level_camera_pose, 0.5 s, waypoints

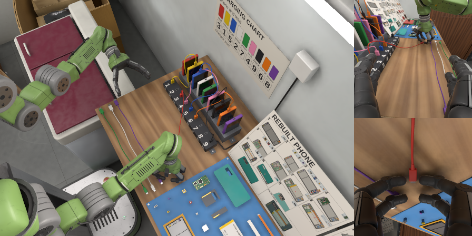R -52 1170 268, -4 97 -22, 98 0 -19, 19, tips 19 -18 130, 18 17 130, -18 18 131, -18 -18 131. L -204 1037 637, 55 27 -79, -82 0 -58, 126, tips 19 74 146, 18 -74 146, -18 -74 147, -18 74 146. Base. Camera 1172, -1 91 42, 100 2 0
R487792317496597478598500481019t500500500i500500500m500500500r500500500 L449759409555527421418500442126t500500500i500500500m500500500r500500500 B500500500

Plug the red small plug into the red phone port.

R487792317495597478598500481009t500505500i500494500m500493500r500507500 L451757404550535421414514452104t500485500i500515501m500515500r500485500
